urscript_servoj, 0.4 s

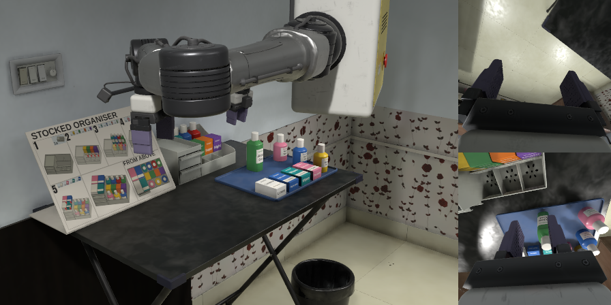R joints 63 78 -92 109 67 -61 61, 416 -464 931, 13 -5 -99, -39 -92 0, 41. L joints 98 81 -101 138 88 -87 57, 331 342 1109, 0 0 -100, 0 -100 0, 94. Torso joints 436. Base. Camera -176 1343 1467, 31 -89 -33, -95 -32 -1
servoj([1.1048, 1.3690, -1.6064, 1.9084, 1.1668, -1.0647, 1.0588]) # right
rq_move(145) # right
servoj([1.7096, 1.4111, -1.7636, 2.4162, 1.5445, -1.5175, 1.0016]) # left
rq_move(0) # left
set_torso([0.436])
set_base([0.000, 0.000, 0.0000])

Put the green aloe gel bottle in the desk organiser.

servoj([1.0369, 1.4947, -1.6215, 2.1231, 1.0591, -1.0516, 1.1917]) # right
servoj([1.7099, 1.4099, -1.7633, 2.4147, 1.5444, -1.5181, 1.0013]) # left
